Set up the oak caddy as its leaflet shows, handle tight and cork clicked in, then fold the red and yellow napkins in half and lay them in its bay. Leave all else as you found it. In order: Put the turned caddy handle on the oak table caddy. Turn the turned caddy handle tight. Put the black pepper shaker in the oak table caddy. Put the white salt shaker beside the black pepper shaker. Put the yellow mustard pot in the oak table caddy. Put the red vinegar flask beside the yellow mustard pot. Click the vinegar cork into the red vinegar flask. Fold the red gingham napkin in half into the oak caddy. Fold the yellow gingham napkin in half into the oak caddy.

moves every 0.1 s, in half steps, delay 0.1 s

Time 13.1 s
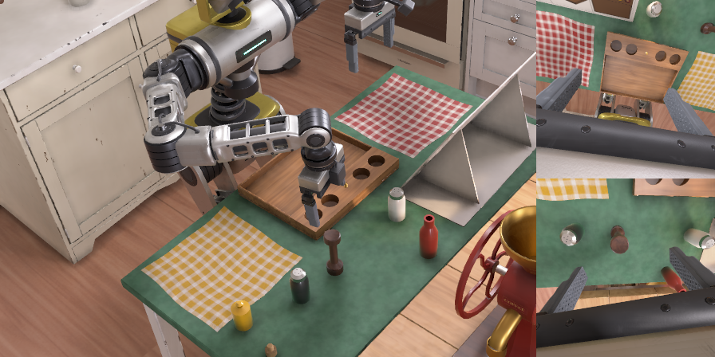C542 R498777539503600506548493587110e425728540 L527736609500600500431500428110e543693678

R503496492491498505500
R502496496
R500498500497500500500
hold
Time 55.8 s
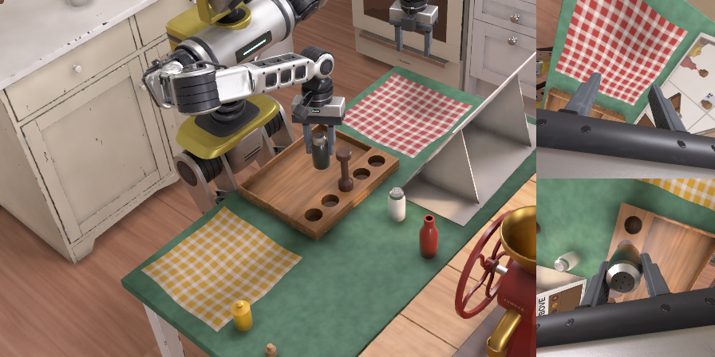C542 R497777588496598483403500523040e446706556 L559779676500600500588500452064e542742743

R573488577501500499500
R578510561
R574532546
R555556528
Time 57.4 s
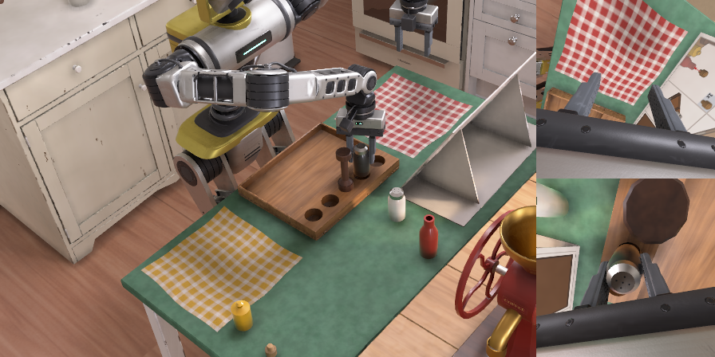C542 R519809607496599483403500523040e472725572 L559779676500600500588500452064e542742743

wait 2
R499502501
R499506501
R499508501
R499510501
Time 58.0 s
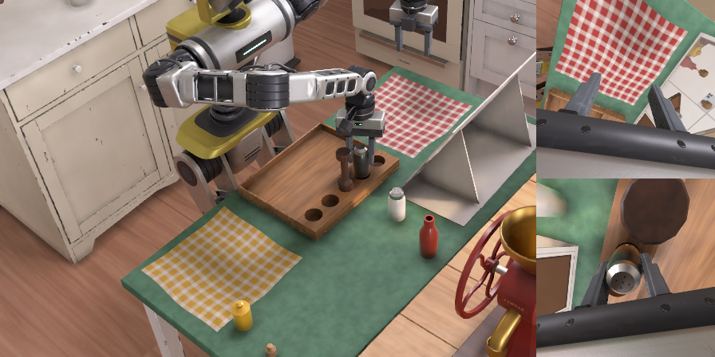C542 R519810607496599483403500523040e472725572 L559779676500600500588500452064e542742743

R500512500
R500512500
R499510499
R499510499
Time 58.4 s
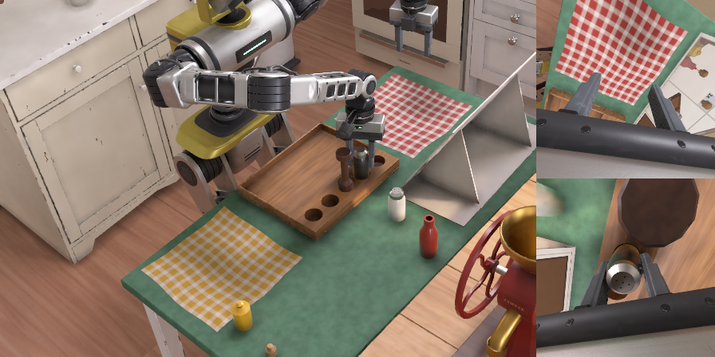C542 R519813607496599483403500523040e473727572 L559779676500600500588500452064e542742743

R500510500
R501510501
R500510500
R500510500
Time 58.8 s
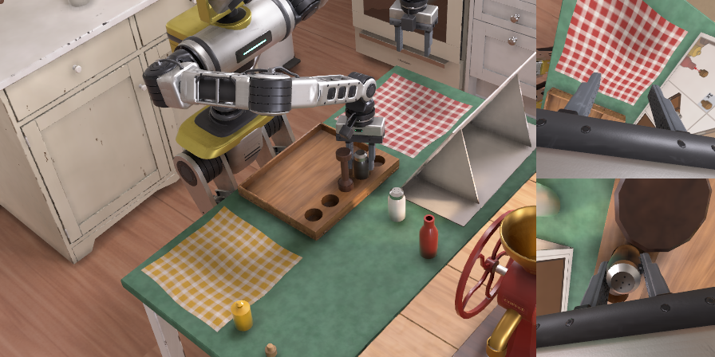C542 R519815607496599483403500523040e473728573 L559779676500600500588500452064e542742743

R500510500
R500508500
hold
hold
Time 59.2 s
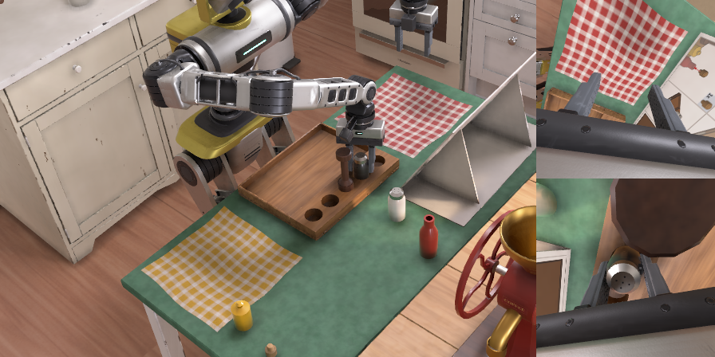C542 R519816607496599483403500523040e474729573 L559779676500600500588500452064e542742743

R500502500500500500525 L494504473500502500500
R500498500 L489506442500504500500
R500474500 L484508416500506500500
R500444500 L478510402500508500500
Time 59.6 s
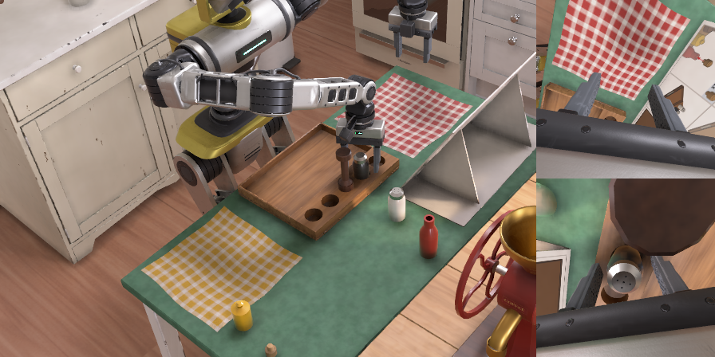C542 R519814607496598483403500523065e473728573 L557780665500600500587500450064e548732736

R500418500 L477512395500508500500
R499402499 L477512392499508501500
R494396494499496501500 L477512392497508500500
R486400491499490501500 L477510392497508500500
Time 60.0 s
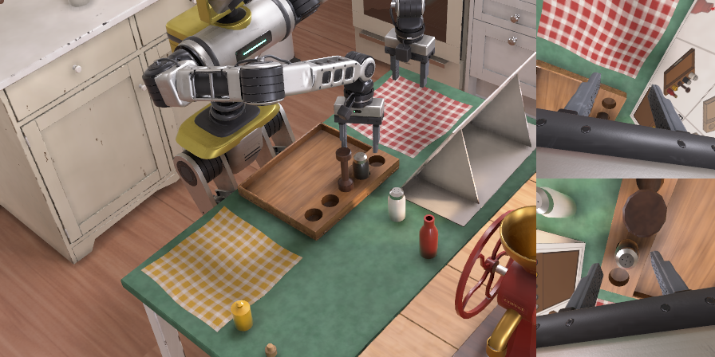C542 R518794607496598483402500522065e469717571 L552783642500600501583500445064e556718713

R472420480501478501500 L478510393497508500500
R461444468503468503500 L477510392499508499500
R454470464501464504500e450478459 L477510392499508499500
R454490464501464504500e451488461 L477512392499508501500
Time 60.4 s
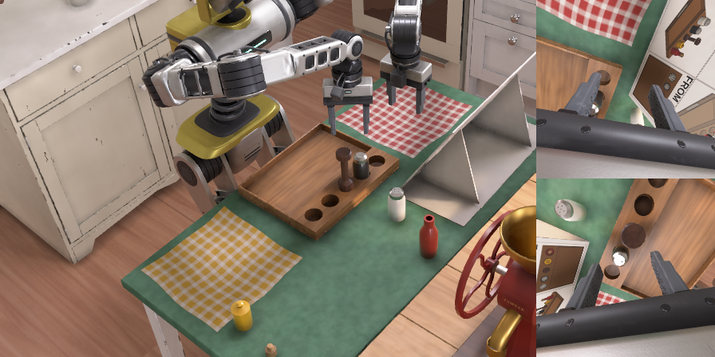C542 R510781601499599483400499501065e459710564 L547785619500600501580500440064e557714689

R454498464501464504500 L478512393499508501500
R454500464501464504500 L478510393499508499500
R453498465503464503500 L478510393499508499500
R453498465503462503500 L478512393497508500500
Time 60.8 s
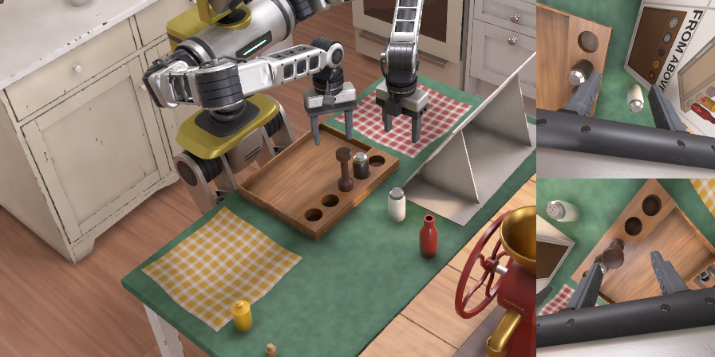C542 R500781593501599485404497474065e447710555 L542788596500600501576500435064e553717665

R454498464501462504500 L478518396497508500500e460522403
R454498464501464504500 L480526403499508499500
R451500464501464504500 L487538435
R451500464501464504500 L495546466
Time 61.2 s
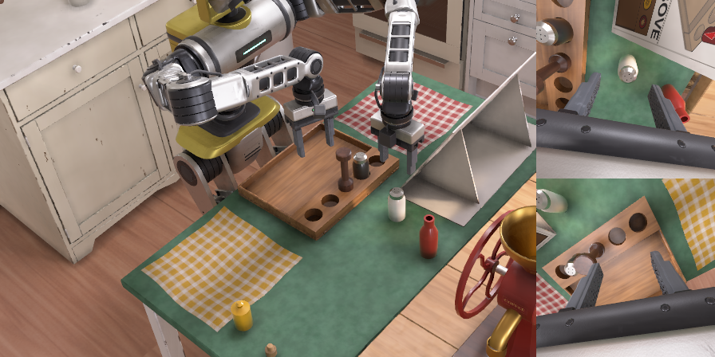C542 R490780585502599487415495448065e434712547 L537794577500600501573501431064e545723647

R454498466501464504500 L502530487
R454498466503464503500
R453498465503462503500 L500500500
R453498462501462504500
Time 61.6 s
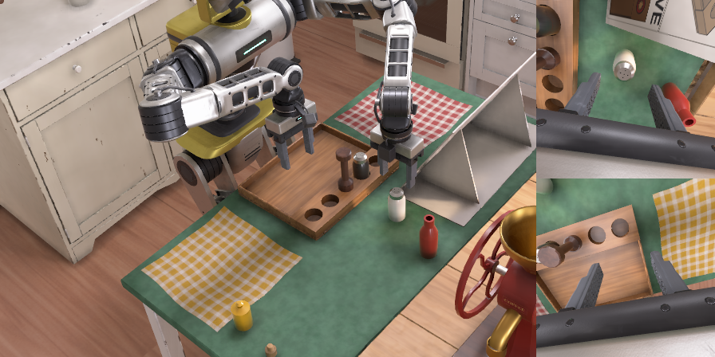C542 R480780578504599489433495426065e419716542 L537798576500600500573500432064e544725646

R454498464501464504500
R453498465501464504500
R453498465500464503500
R454498464501462501500e429520504
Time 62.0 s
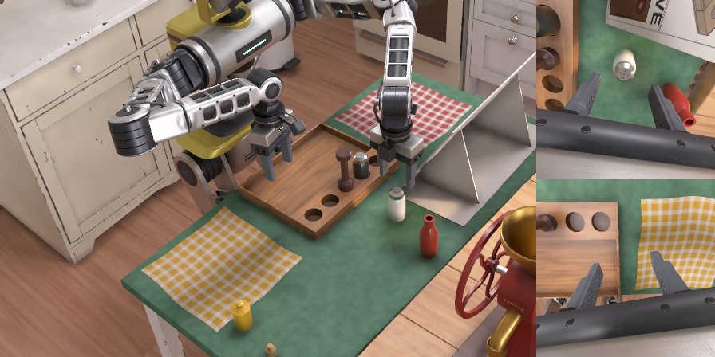C542 R469780570504600491455494411065e404721540 L537798576500600500573500432064e544725646

R454498464503462503500e429520507
R451498464501464504500
R451498464501464504500
R453498465501462504500
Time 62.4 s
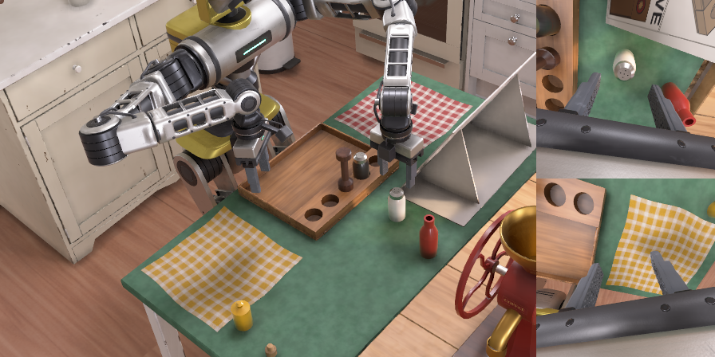C542 R459779562504600494482495402065e388726542 L537798576500600500573500432064e544725646

R453498465501462504500
R453498465501464504500
R451498464501464504500
R451498464501462504500
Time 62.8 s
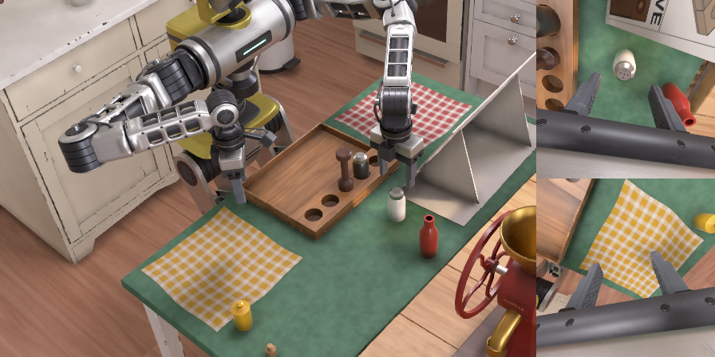C542 R449779554503600496510496401065e376732546 L537798576500600500573500432064e544725646

R451498464503462503500
R453498465503462503500
R453498465501464504500
R456498465501464504500
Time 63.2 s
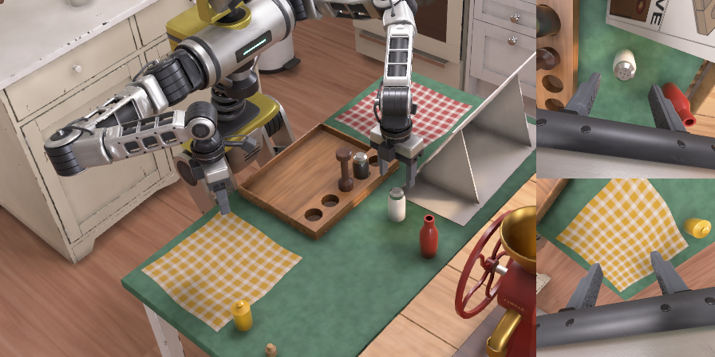C542 R438778547501600499537498407065e367738552 L537798576500600500573500432064e544725646

R462500472500470503500
R472500480500478503500
R483500488
R496500496500496500500
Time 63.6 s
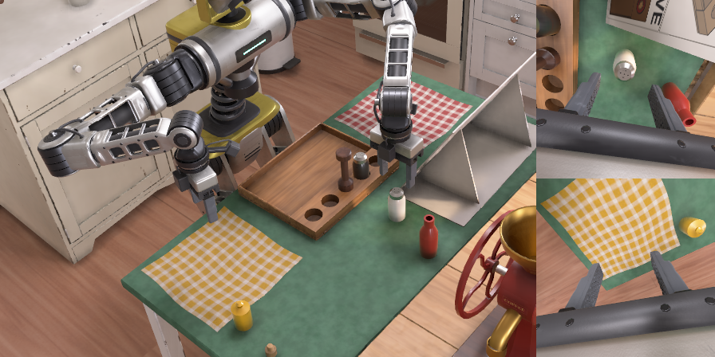C542 R432778542500600499552500414065e363740555 L537798576500600500573500432064e544725646

hold
hold
L500526500501502501500
L499554501
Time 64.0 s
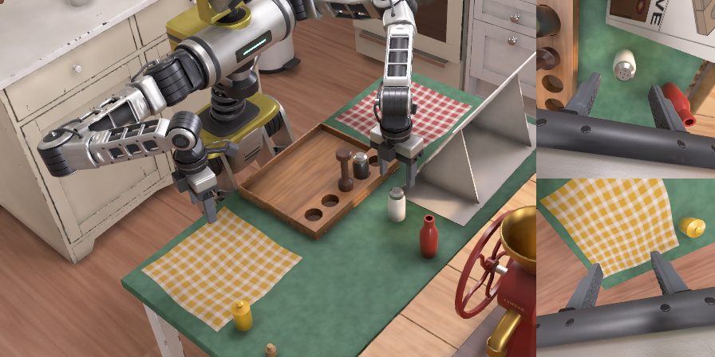C542 R432778542500600499552499415065e363740555 L537799576500600500573500431064e544727645

L500572503
L500574503
L500568503499500501500
L500554500
